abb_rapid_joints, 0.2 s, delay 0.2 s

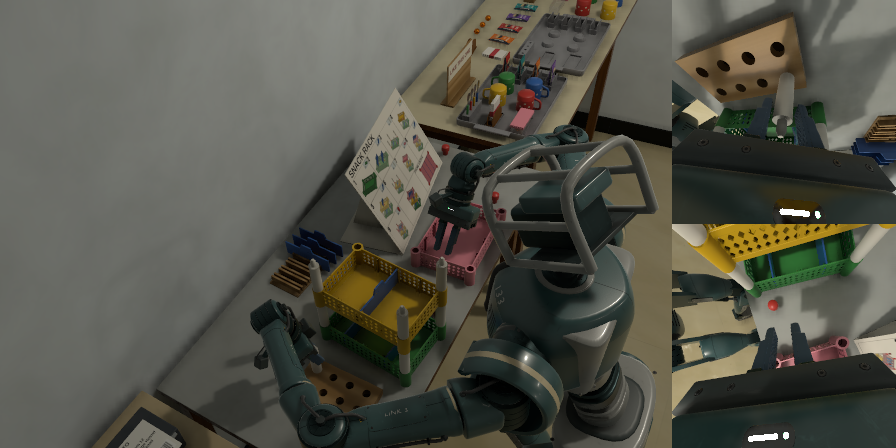R joints 73 72 -64 132 -75 74 -25, 338 -173 166, 5 49 -87, 99 -10 0, 20. L joints 87 44 -92 82 -70 83 -84, 494 194 90, -19 -33 -93, 87 -50 0, 33. Torso joints 262. Base. Camera -75 789 1291, 43 -57 -70, -85 -52 -10
T_ROB_R: MoveAbsJ [72.9,72.1,-64.3,132.4,-75.2,73.7,-25.3], vmax, fine, tool0;
T_ROB_R: g_MoveTo 20.3;
T_ROB_L: MoveAbsJ [87.1,44.3,-91.8,82.4,-69.6,83.2,-83.9], vmax, fine, tool0;
T_ROB_L: g_MoveTo 33.1;
Set_torso [262.0];
Set_base [0.0,0.0,0.0];

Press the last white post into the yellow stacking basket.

T_ROB_L: MoveAbsJ [87.2,44.3,-91.7,82.4,-69.5,83.3,-83.9], vmax, fine, tool0;
T_ROB_L: g_MoveTo 0.0;
Set_base [0.1,0.0,0.0];
